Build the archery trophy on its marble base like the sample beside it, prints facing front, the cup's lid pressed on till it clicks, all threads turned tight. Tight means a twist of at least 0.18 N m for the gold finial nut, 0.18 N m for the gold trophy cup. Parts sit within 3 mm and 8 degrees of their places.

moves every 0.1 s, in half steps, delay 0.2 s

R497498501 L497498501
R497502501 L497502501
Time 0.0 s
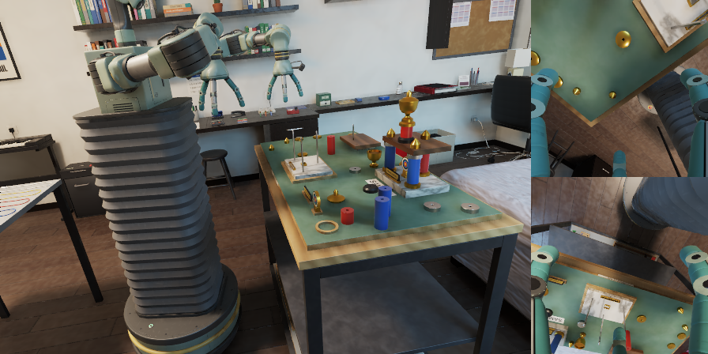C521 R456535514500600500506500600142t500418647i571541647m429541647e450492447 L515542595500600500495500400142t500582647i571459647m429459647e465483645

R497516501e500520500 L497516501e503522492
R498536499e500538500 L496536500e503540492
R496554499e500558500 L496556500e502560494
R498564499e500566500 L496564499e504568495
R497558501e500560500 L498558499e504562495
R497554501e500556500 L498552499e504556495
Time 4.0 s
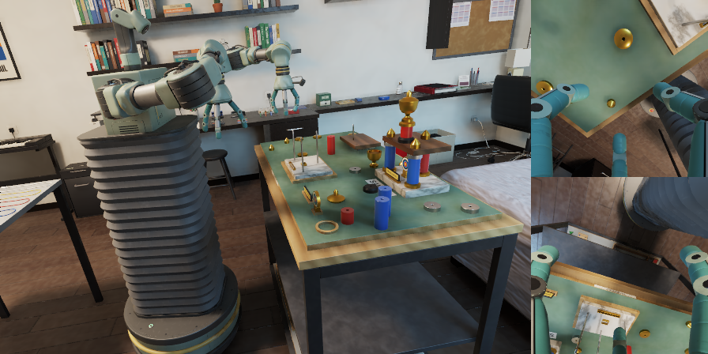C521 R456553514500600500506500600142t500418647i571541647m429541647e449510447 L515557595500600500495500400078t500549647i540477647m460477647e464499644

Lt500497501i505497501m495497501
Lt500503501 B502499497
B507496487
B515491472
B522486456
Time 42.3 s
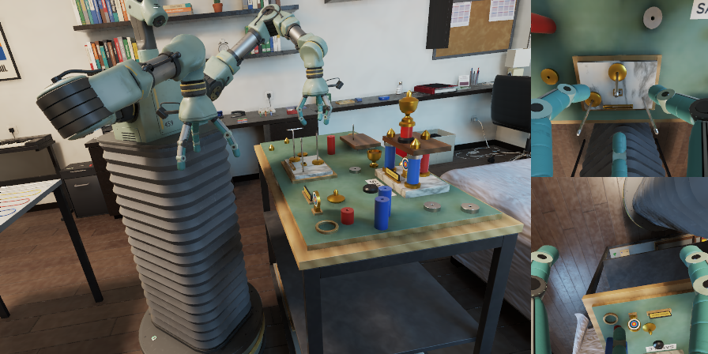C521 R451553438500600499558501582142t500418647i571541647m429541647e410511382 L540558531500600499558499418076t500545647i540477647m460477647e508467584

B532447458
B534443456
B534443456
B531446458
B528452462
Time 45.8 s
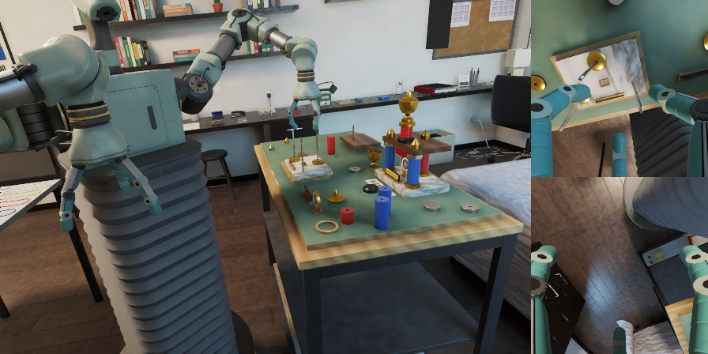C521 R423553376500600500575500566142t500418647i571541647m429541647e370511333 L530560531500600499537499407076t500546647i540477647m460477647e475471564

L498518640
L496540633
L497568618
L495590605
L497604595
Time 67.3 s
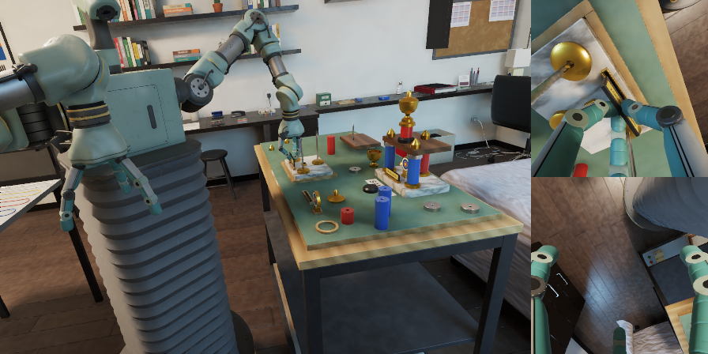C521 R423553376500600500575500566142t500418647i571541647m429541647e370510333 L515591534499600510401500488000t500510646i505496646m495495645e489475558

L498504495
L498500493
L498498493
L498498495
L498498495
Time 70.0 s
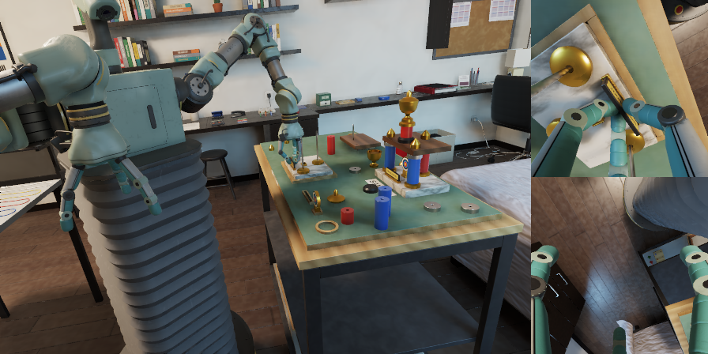C521 R423553376500600500575500566142t500418647i571541647m429541647e370510333 L515595533500600500401500488005t500513647i507494647m493494646e487477561

L498430499t500518499i516492500m485492500
L496404499t500514500m485493501
L497382497t500508500i511495500
L498372489
L502376467e438448488
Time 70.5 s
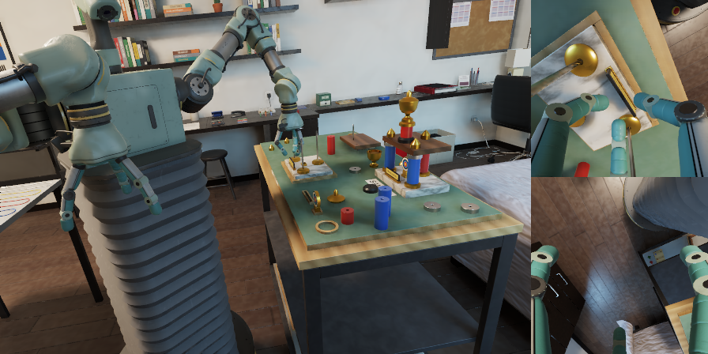C521 R423553376500600500575500566142t500418647i571541647m429541647e370510333 L515581533500600500401500488037t500529646i522487646m478487646e478467560

L502390441e460476498
L508420409i501500500e502508507
L512452387e544522497
L515482373
L514502369
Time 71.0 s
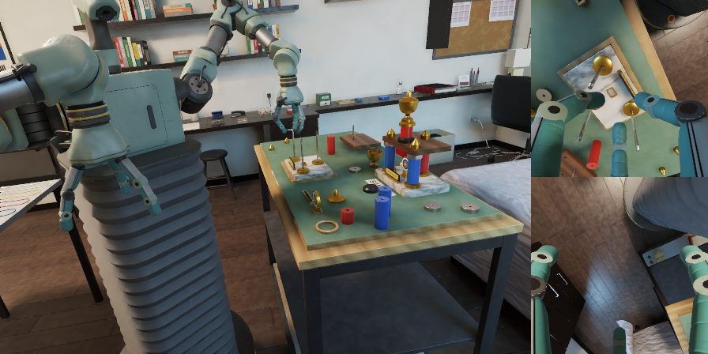C521 R423553376500600500575500566142t500418647i571541647m429541647e370510333 L516560520500600500401500488040t500528646i524486646m476486647e472462559

L512520368
L512532370
L511540372
L511542372
L512542374
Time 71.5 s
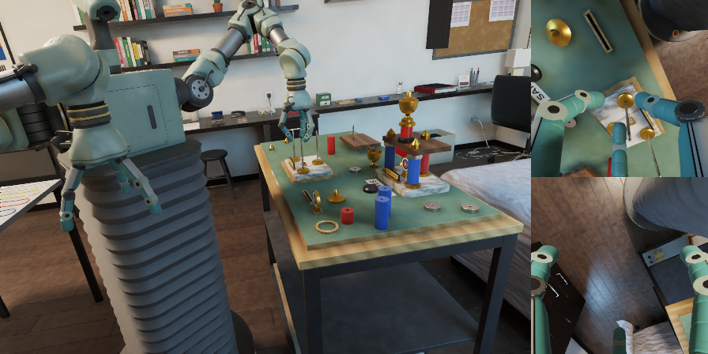C521 R423554376500600500575500566142t500418647i571541647m429541647e370510333 L519564493500600501401500488040t500528646i524486646m476486647e494468547

L512544374e594530383
L514544375
L512544374
L511540385
L508534396
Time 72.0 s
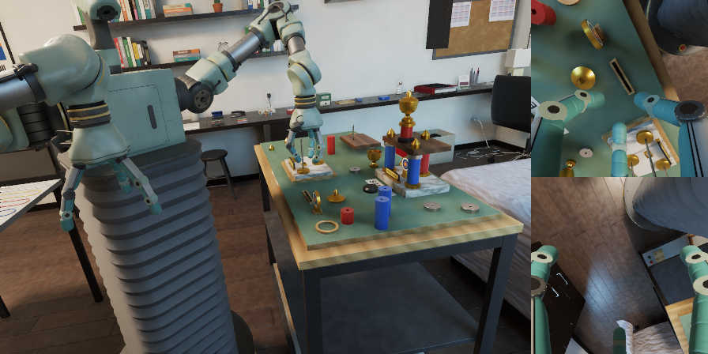C521 R423553376500600500575500566142t500418647i571541647m429541647e370510333 L522574467500600501401500488040t500528646i524486646m476486647e513474523

L506528419
L506520438
L502512465
L500504483
hold
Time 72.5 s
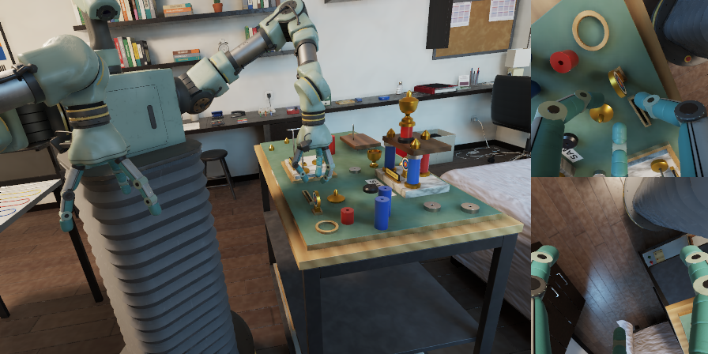C521 R423554376500600500575500566142t500418647i571541647m429541647e370510333 L524580450500600501401500488040t500528646i524486646m476486647e519476504

hold
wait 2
L499512502t500495500i496502500m504502500
L499528502
L499544502i496502500m504502500
L499550502t500495500i496502500m504503500
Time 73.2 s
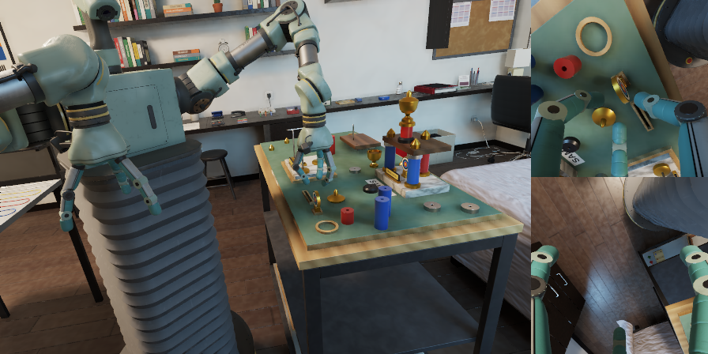C521 R423553376500600500575500566142t500418647i571541647m429541647e370510333 L524581449500600500401500488037t500526646i523487646m477487647e520478503

L499546502i496502500m504503500
L497540501t500496500i496502500m504503500
L497528501t500495500i496503500m505502500
L497518501i496503500m505502500
L497508501t500496500i496503500m505502500
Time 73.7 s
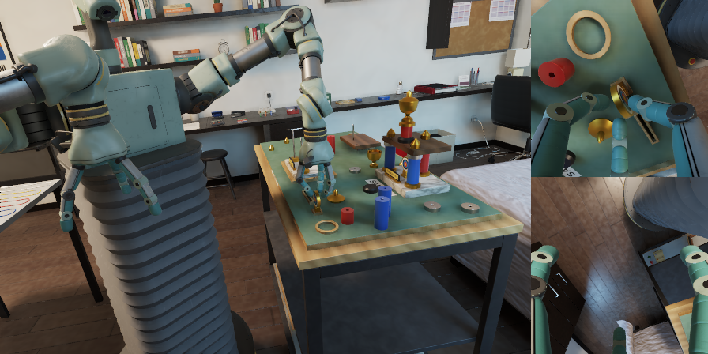C521 R423554376500600500575500566142t500418647i571541647m429541647e370510333 L525591449500600500401500488023t500519646i517490646m483491647e523483499

Lt500495500i496502500m505503500
Li496502500m505503500
Lt500501500i496502500m505503500
Lt500501500i495503500m500501500
Li495503500m499500499
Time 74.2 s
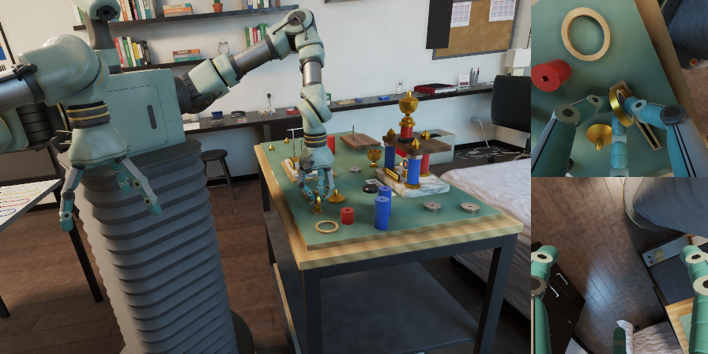C521 R423553376500600500575500566142t500418647i571541647m429541647e370510333 L525593449500600500401500488012t500514647i513492647m489493647e523484499

Li495503500
Li498501499m502501499
L497498501t500486493i484510489m517511490
Lt500474484i471518474m531518475
L497484501t500466476i465522463m536522464
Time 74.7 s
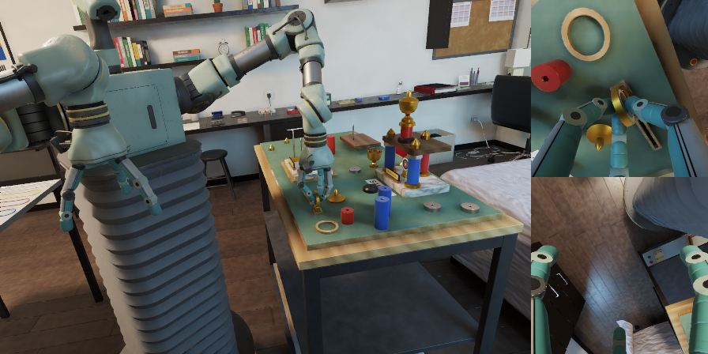C521 R423554376500600500575500566142t500418647i571541647m429541647e370510333 L525593449500600500401500488009t500516647i508494647m490493647e523484499

L497460501m533520466
L498434516t500469478m533521465
L499416544
L499410578
L497414606
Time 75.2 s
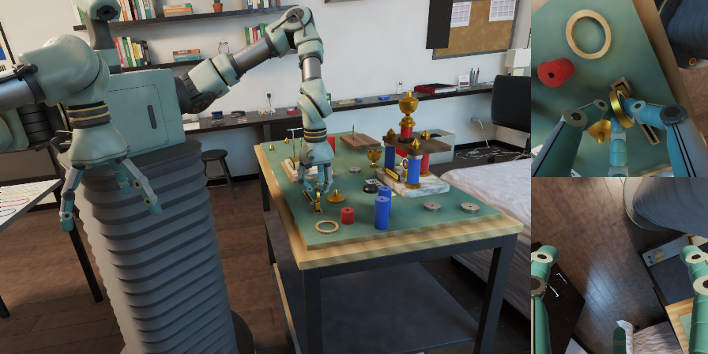C521 R423554376500600500575500566142t500418647i571541647m429541647e370510333 L525587450500600500401500488002t500513645i505495645m495495644e521479504

L499420619
L499426625
L499428625
L499428625
L499428625503500499500
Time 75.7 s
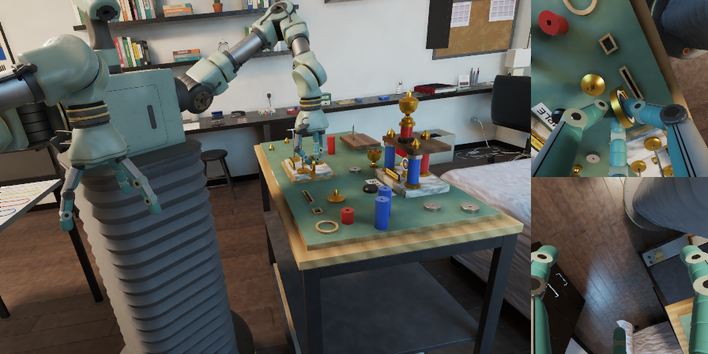C521 R423553377500600500575500566142t500418647i571541647m429541647e370510333 L525570472500600499401500488002t500513645i505495645m495495644e508474534

L498426627
L498426627
L497426629
L498438632
L499458636
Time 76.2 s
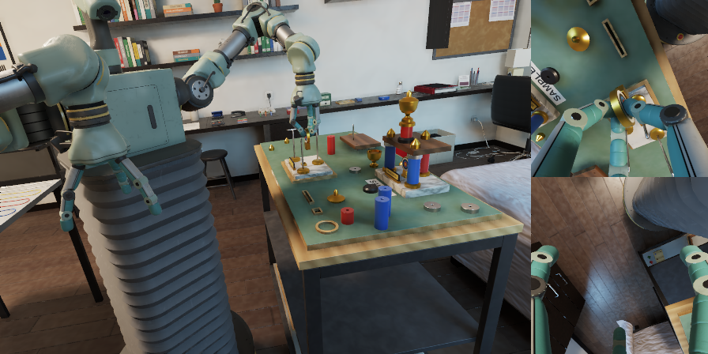C521 R423553376500600500575500566142t500418647i571541647m429541647e370511333 L525556498500600499401500488002t500513645i505495645m495495644e487467553

L499498630
L501546613
L500588594
L500612577
L499616561
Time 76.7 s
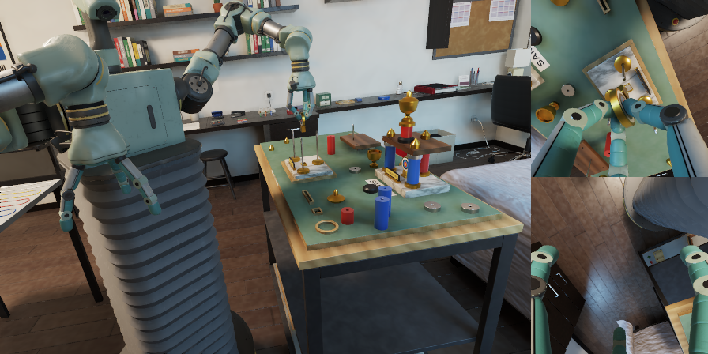C521 R423553376500600500575500566142t500418647i571541647m429541647e370511333 L526554524500600499401500488002t500513645i505495645m495495644e473468563

L499610544
L496596528
L497576514
L496552505
hold
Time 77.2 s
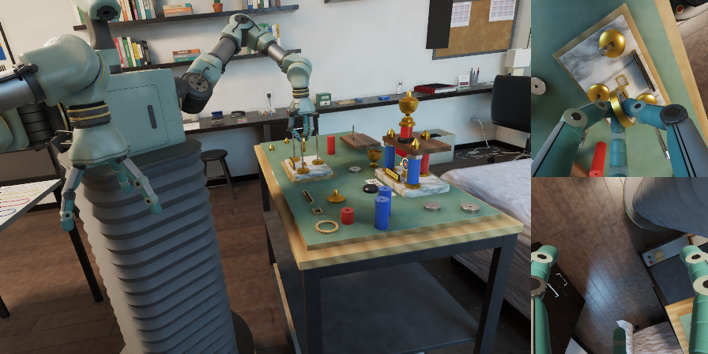C521 R423553376500600500575500566142t500418647i571541647m429541647e370511333 L526578535500600500401500488002t500513645i505495645m495495644e479478567

hold
hold
hold
L497500501
L498504499500498500500
L500508500
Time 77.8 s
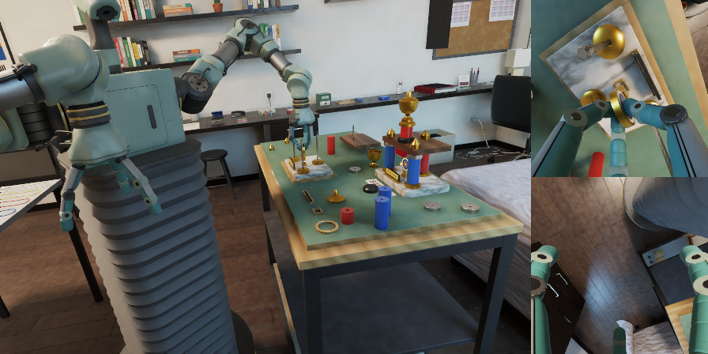C521 R423553376500600500575500566142t500418647i571541647m429541647e370510333 L526583535500600500401500488002t500513645i505495645m495495644e481479567

L501508498
L498508499500498500500
L498508499
L496508500
L498508499
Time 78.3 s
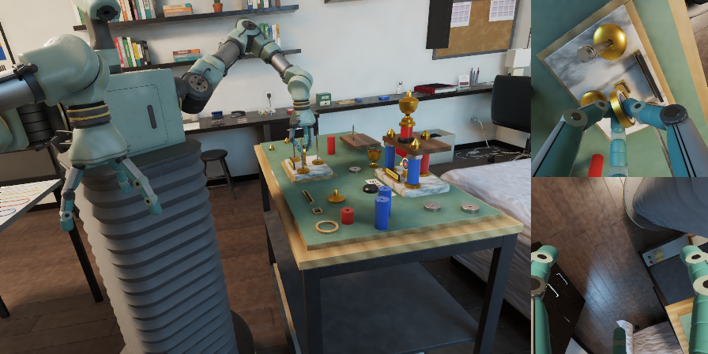C521 R423553376500600500575500566142t500418647i571541647m429541647e370510333 L526585535500600500401500487002t500513645i505495645m495495644e482481566

L496508499
L498506499
L496506500
L497504501
L496504500
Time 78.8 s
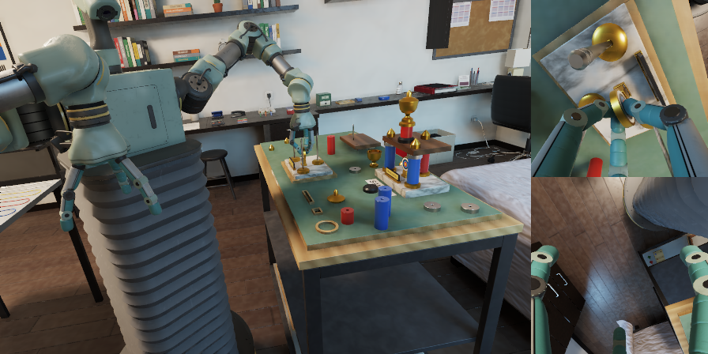C521 R423553376500600500575500566142t500418647i571541647m429541647e370510333 L526587535500600500401500487002t500513645i505495645m495495644e483482566

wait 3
L497500501t500476485i473517475m527517476
Lt500491496i489507493m510507493
Lt500501500i501500500m499500500
L497496501t500502500i502499500m498499500
L497480501t500503500i503499500m498499500
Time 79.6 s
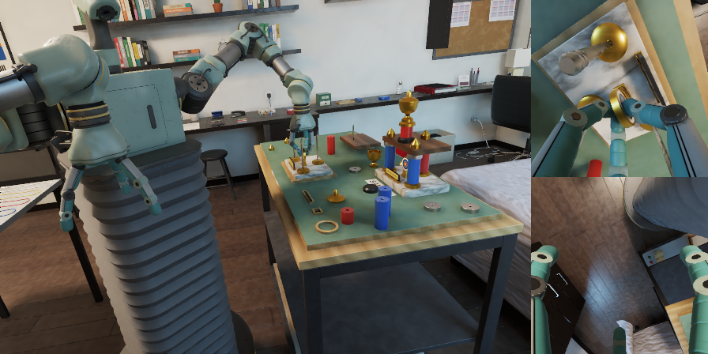C521 R423553376500600500575500566142t500418647i571541647m429541647e370510333 L526588535500600500401500487003t500513646i505495645m494495645e483482566

L497458501t500503500i503499500m497498500
L500426504500496500500t500513500i514493500m487494501
L504400508500492500500t500521500i521489501m479490501
L512380519500482500500i522489501m478489501
L524378534500470500500t500510500e458456493
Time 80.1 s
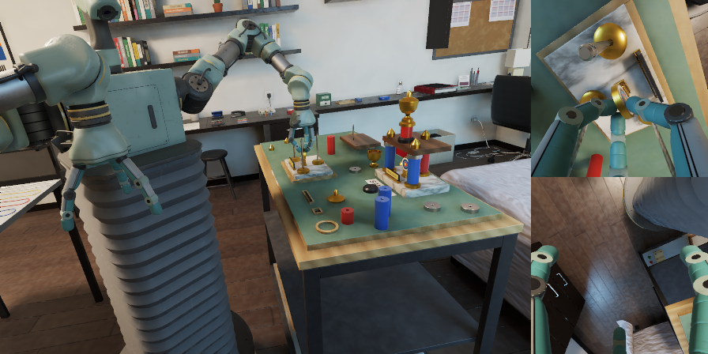C521 R423553377500600500575500566142t500418647i571541647m429541647e370510333 L527581535500600500401500486020t500523646i513491646m487491645e479477566

L541404558500452500500
L555442576500438500500
L566486588500428500500
L570516594500422500500
L570536594500422500500
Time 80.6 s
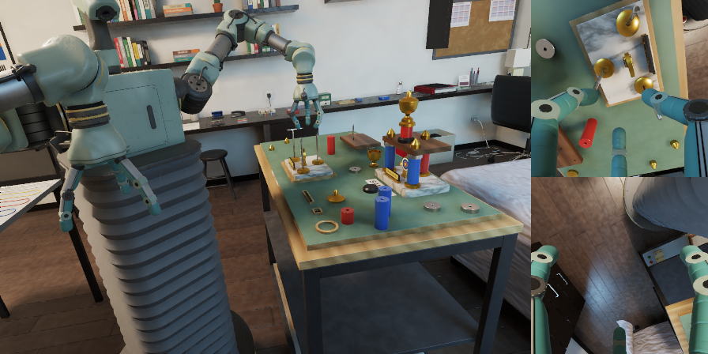C521 R423553376500600500575500566142t500418647i571541647m429541647e370511333 L534561545500600500409500458058t500537646i532482647m468481646e475472565

L568544593501420498500
L566546593503422499500
L566546593503422499500
L563542585503428499500
L555536576501436498500
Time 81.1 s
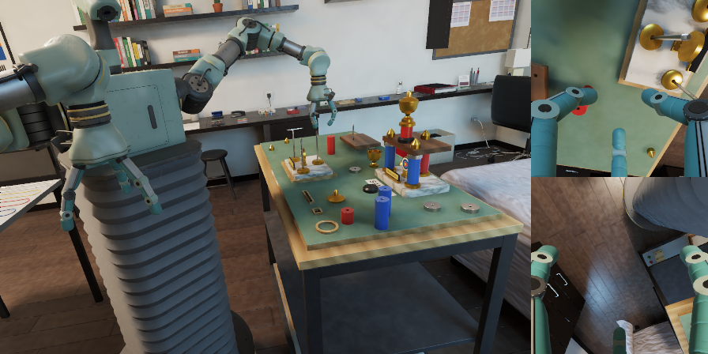C521 R423553376500600500575500566142t500418647i571541647m429541647e370511333 L549569565499600500447499415058t500537646i532481647m468481646e486483565

L544528561501450498500
L531520548501462498500
L517510528501478498500
hold
L499498504
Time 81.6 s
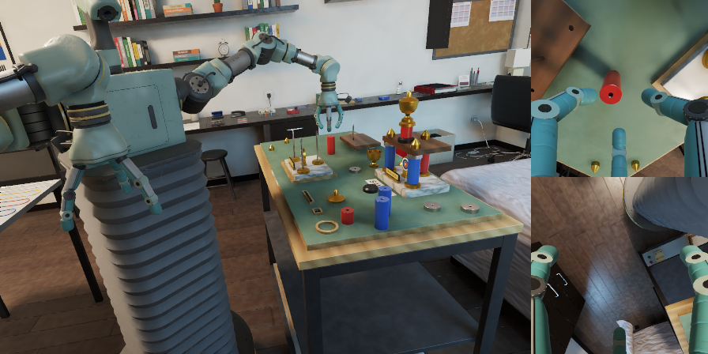C521 R423553376500600500575500566142t500418647i571541647m429541647e370511333 L560577578500600499485499401058t500537646i532481647m468481646e496494563

hold
hold
hold
L498514499t500496501i495503500m503502501
L500532500
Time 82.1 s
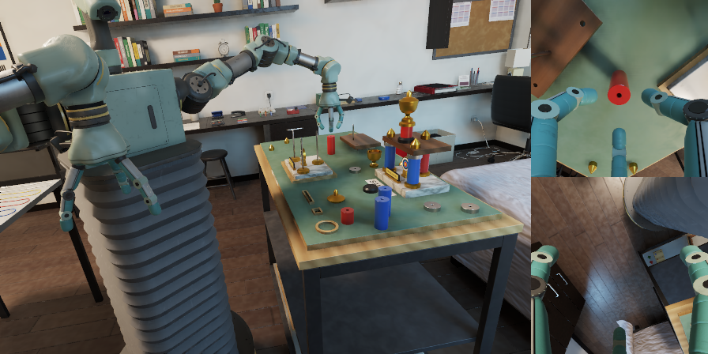C521 R423553376500600500575500566142t500418647i571541647m429541647e370511333 L561577579500600500487500401058t500537646i532481647m468481646e496495563

L501550498t500495500m504503500
L500556500t500494500i495503500m505503500
L498554499t500494500i495503500m505503500
L496546499t500495500m504503500
L496532499t500494500i495503500m505503500
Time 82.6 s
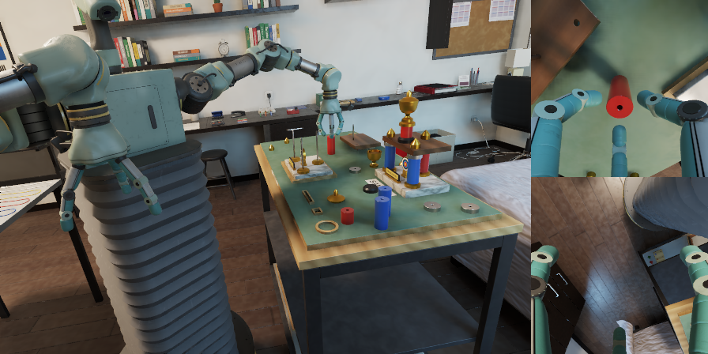C521 R423553376500600500575500566142t500418647i571541647m429541647e370511333 L561587579500600500487500401044t500529647i525485647m473484647e498500562

L496520500t500494500i495503500m505503500
Lt500494500m505503500
L497502501t500494500i495503500m505503500
Lt500498499i498501499m502501499
Lt500493497i491505496m509505496
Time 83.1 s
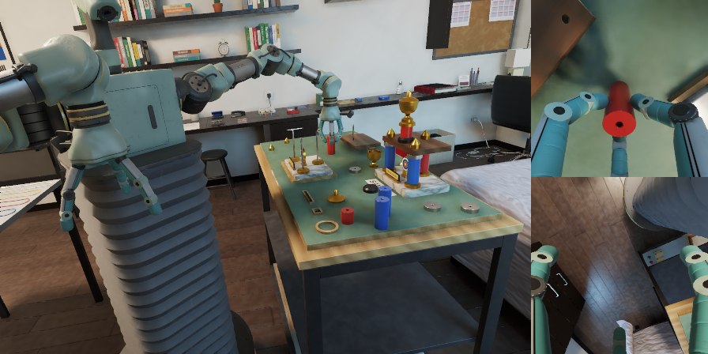C521 R423553376500600500575500566142t500418647i571541647m429541647e370511333 L561592579500600500487500401031t500522648i520488647m479488647e499503562

Lt500488494i484509492m516509492
Lt500484492i480511489m520511489
Lt500485493
Lm519511490
Li482511490
hold
L496484500
L496464499
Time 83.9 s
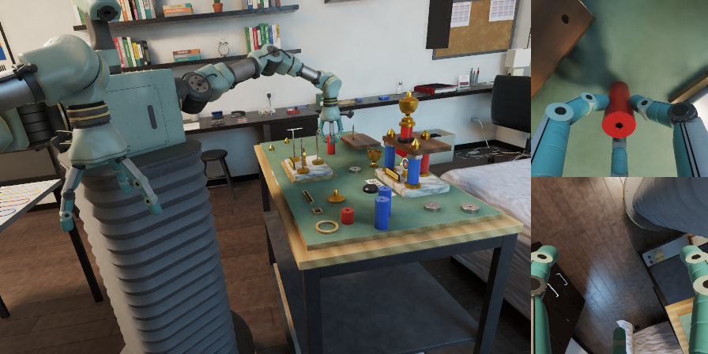C521 R423553376500600500575500566142t500418647i571541647m429541647e370511333 L561592579500600500487500401028t500521646i519489646m480488646e499503562

L490440486
L479420465
L466410441e457422508
L457406425e451416505
L454408417
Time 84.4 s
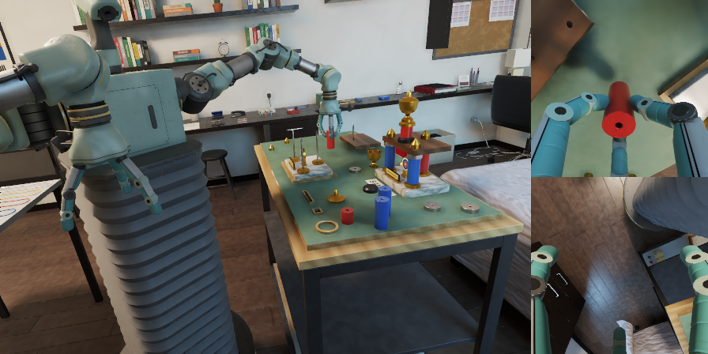C521 R423553376500600500575500566142t500418647i571541647m429541647e370511333 L559581575500600500487500401028t500521646i519489646m480488646e495493563

L451410414
L451410414
L451410412
L451412412
L450416409
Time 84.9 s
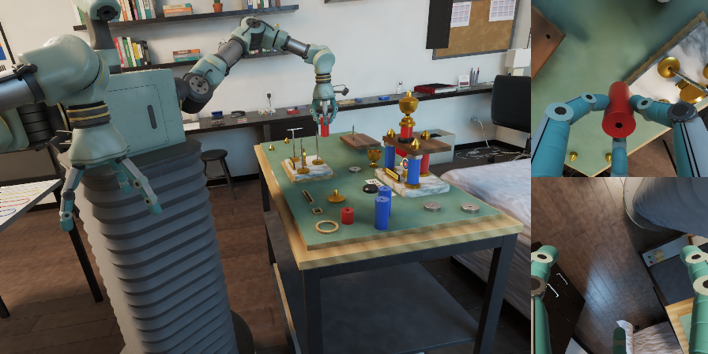C521 R423554376500600500575500566142t500418647i571541647m429541647e370511333 L550562557500600500487500401028t500521646i519489646m480488646e484476562

L451426412
L454442417
L462468435
L475500459
L486518480
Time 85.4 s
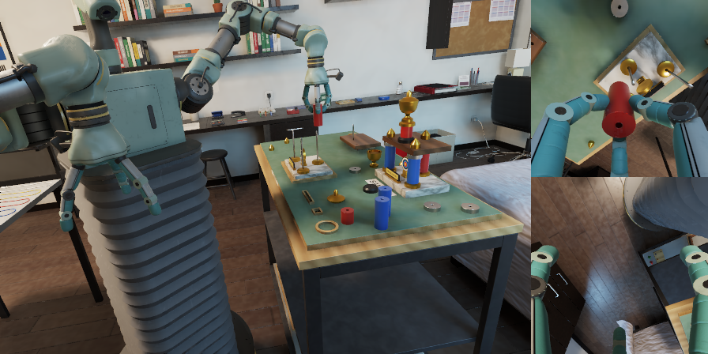C521 R423554376500600500575500566142t500418647i571541647m429541647e370510333 L540549539500600500487500401028t500521646i519489646m480488646e477464558

hold
hold
hold
hold
hold
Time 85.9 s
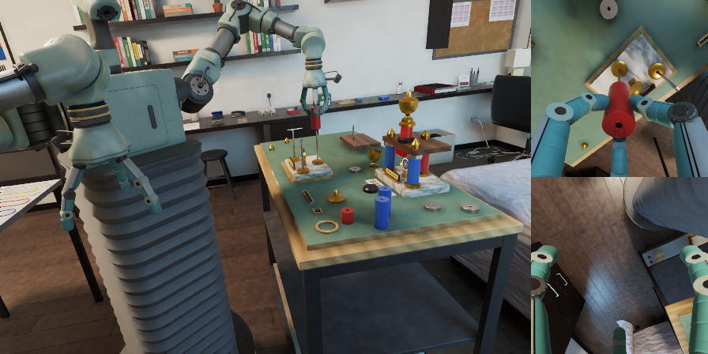C521 R423553377500600500575500566142t500418647i571541647m429541647e370510333 L539552537500600500487500401028t500521646i519489646m480488646e477464558

hold
L497498501i481510490
L499502502
L500504500
L498504499
L498506499
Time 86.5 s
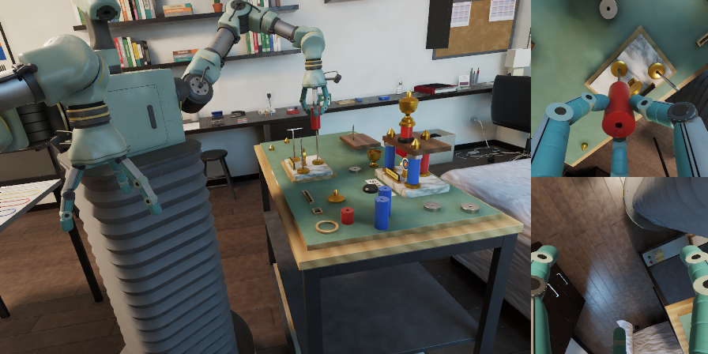C521 R423553376500600500575500566142t500418647i571541647m429541647e370511333 L539552537500600500487500401028t500521646i519489646m480488646e478465558

L496506499
L496508500
L496508500
L497508501
L498508499
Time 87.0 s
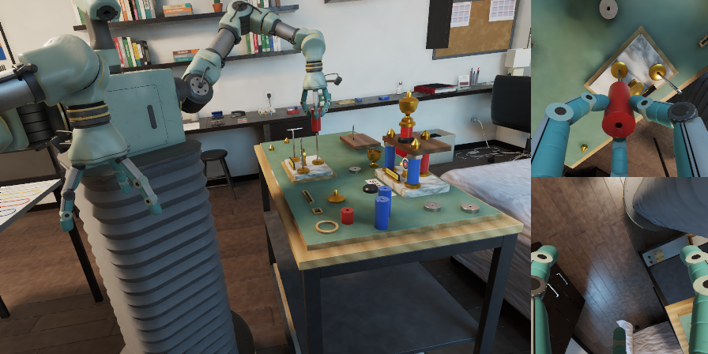C521 R423553376500600500575500566142t500418647i571541647m429541647e370511333 L539554536500600500487500401028t500521646i519489646m480488646e478466558

L498508499
L496508500
L496506500
hold
hold
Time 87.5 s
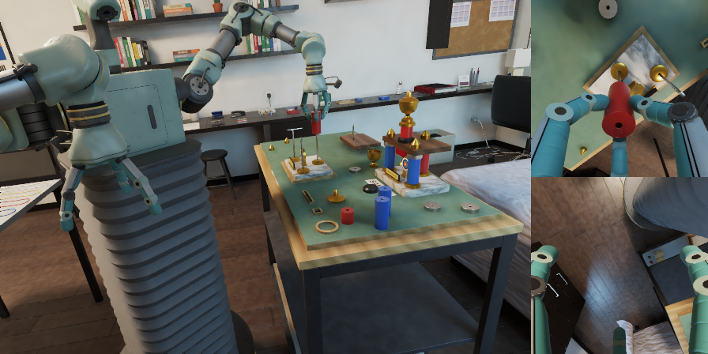C521 R423553376500600500575500566142t500418647i571541647m429541647e370511333 L539556536500600500487500401028t500521646i519489646m480488646e479467559

hold
L497526501
L497556501
L498582499
L498586499
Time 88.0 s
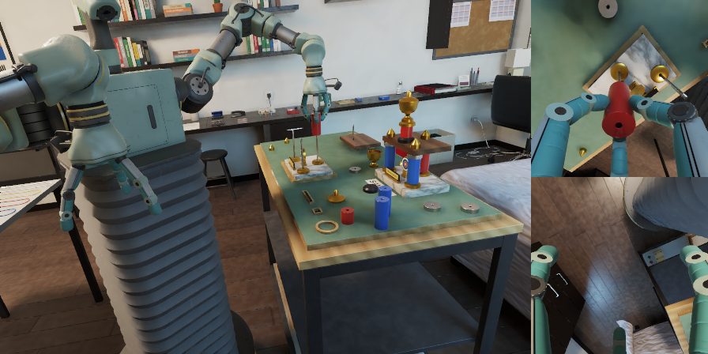C521 R423553376500600500575500566142t500418647i571541647m429541647e370510333 L539560537500600500487500401028t500521646i519489646m480488646e481469559

L498584499
L496576500
L496562500
L496546500
L496532500
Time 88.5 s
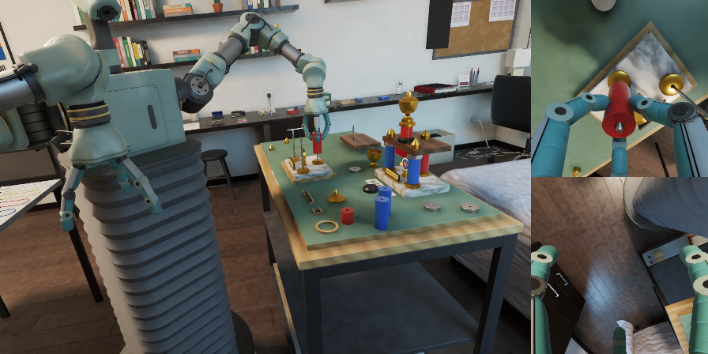C521 R423553376500600500575500566142t500418647i571541647m429541647e370511333 L539578536500600500487500401028t500521646i519489646m480488646e487477561

L497520501
hold
L498502499
hold
hold
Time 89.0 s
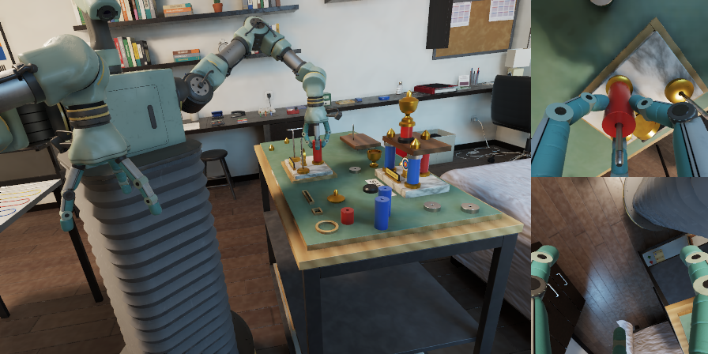C521 R423553376500600500575500566142t500418647i571541647m429541647e370511333 L539583537500600500487500401028t500521646i519489646m480488646e489480561

hold
L497498501t500489496i485508493m515508493
L497500501t500496499i495503498m505503498
L497498501t500501500i501500500m499500500
L497496501t500502500i502499500m498499500
L497484501t500503500i503498500m497498500
L497468501t500504500i503498500m497498500
L497442501t500513500i510494500m490494500
L496422499t500516500i514492500m488493500
L496408499
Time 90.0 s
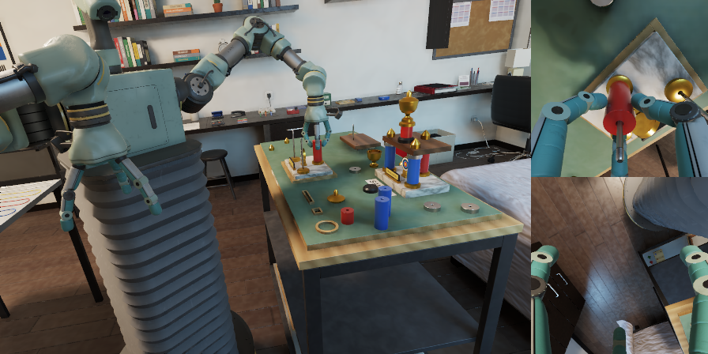C521 R423553376500600500575500566142t500418647i571541647m429541647e370511333 L539580537500600500487500401037t500526647i522487647m476486646e488477561

L494404498
L496410500e468464495
L497422501t500501500e474472495
L497448501
hold
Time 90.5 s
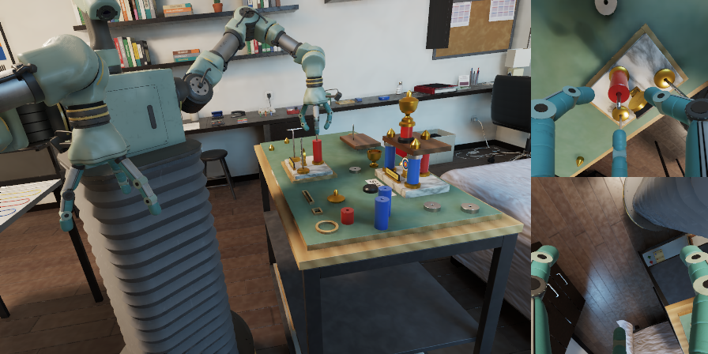C521 R423554376500600500575500566142t500418647i571541647m429541647e370511333 L539563536500600500487500401065t500540647i535479647m465480647e481469559

hold
hold
hold
B503500496
B513500484
B527500467
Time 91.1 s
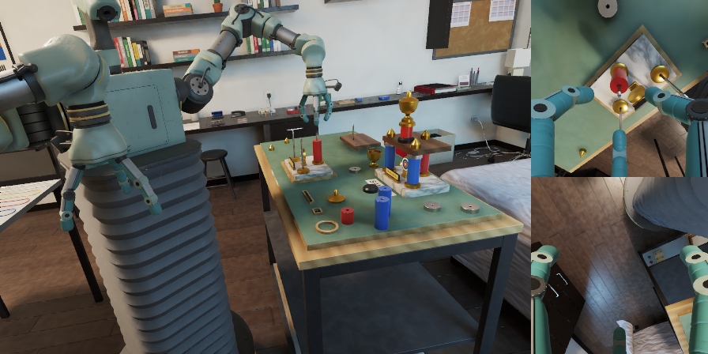C521 R423553376500600500575500566142t500418647i571541647m429541647e370511333 L539558536500600500487500401066t500541647i536479647m465480647e480468559

B540499451
B547498441
B550498438
B546498442
B538499453
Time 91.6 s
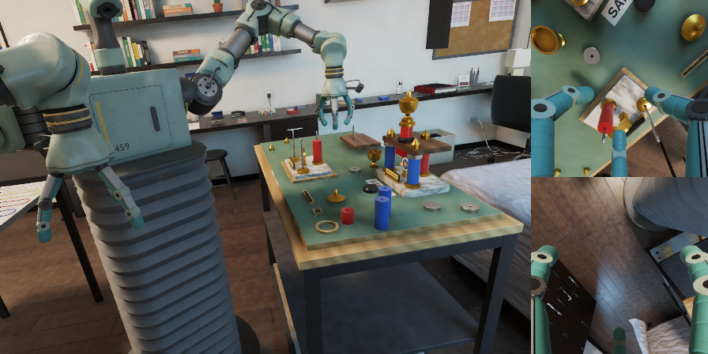C521 R420554360500600500584500554142t500418647i571541647m429541647e360511324 L558558502500600500473500404066t500541647i536479647m465480647e506468528

B525499469
B511500486
L496496511
hold
hold
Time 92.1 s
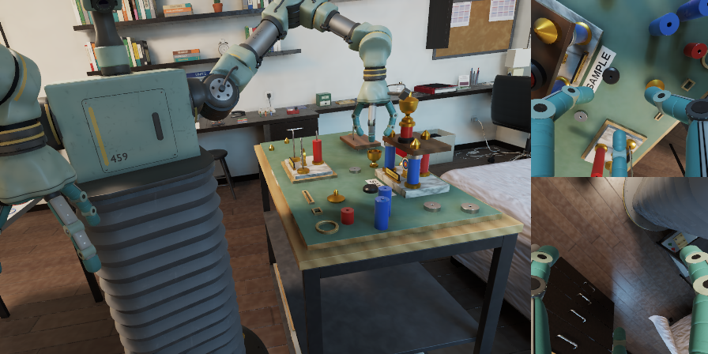C521 R415554346500600500590500544142t500418647i571541647m429541647e353510319 L569558470500600500462500408066t500541647i536479647m465480647e517468509

hold
hold
hold
hold
hold
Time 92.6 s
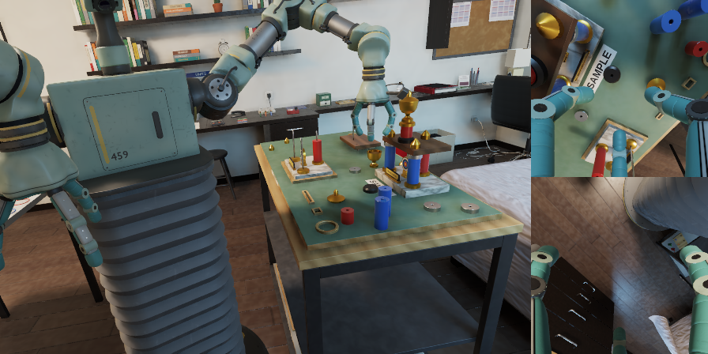C521 R416554347500600500590500544142t500418647i571541647m429541647e353511319 L569558471500600500462500408066t500541647i536479647m465480647e518468508

hold
hold
hold
L500496496
L513496483
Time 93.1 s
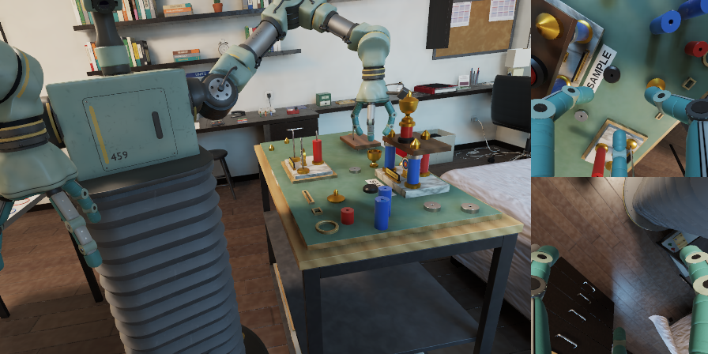C521 R415553347500600500590500544142t500418647i571541647m429541647e353511319 L569558471500600500462500408066t500541647i536479647m465480647e518468509

L531496467
L554500445
L569506427
L577526419
L577550419
